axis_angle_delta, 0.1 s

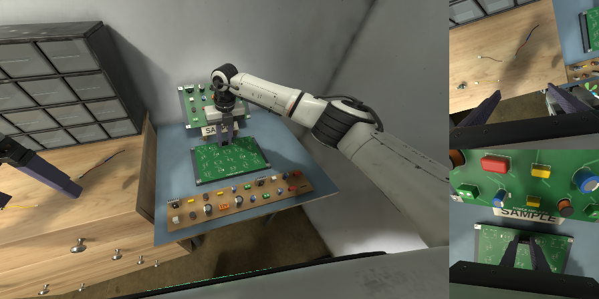R 567 -70 888, 0 0 -100, 13 -99 0, 29. L 330 350 1036, 0 0 -100, 0 -100 0, 128. Base. Head -8 49. Camera 147 -11 1329, 65 -9 -75, -14 -99 0

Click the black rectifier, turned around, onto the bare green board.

right position: 0.0 0.0 -0.4; gripper: 0.0
left position: 0.0 0.0 0.0
base: 0.0 0.0 0.0
